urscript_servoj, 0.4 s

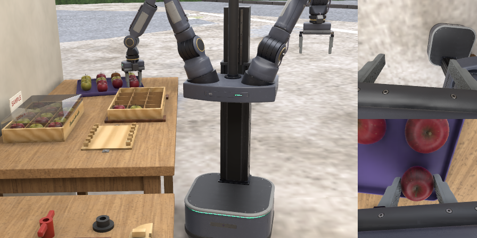R joints 16 10 -63 124 8 32 57, 136 -495 41, 0 0 -100, -64 77 0, 54. L joints -17 -20 -31 110 -30 84 -11, 253 399 251, 0 0 -100, 0 -100 0, 110. Torso joints 522. Base. Camera 2260 348 578, -92 -26 -31, -27 96 -3
servoj([0.2812, 0.1743, -1.0944, 2.1675, 0.1470, 0.5532, 0.9936]) # right
rq_move(130) # right
servoj([-0.2912, -0.3553, -0.5414, 1.9202, -0.5255, 1.4600, -0.1881]) # left
rq_move(0) # left
set_torso([0.522])
set_base([0.000, 0.000, 0.0000])

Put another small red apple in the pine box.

servoj([0.0295, -0.0830, -0.9789, 2.1676, -0.3691, 0.7492, 1.6362]) # right
rq_move(145) # right
servoj([-0.2916, -0.3542, -0.5404, 1.9173, -0.5247, 1.4625, -0.1881]) # left
set_torso([0.521])
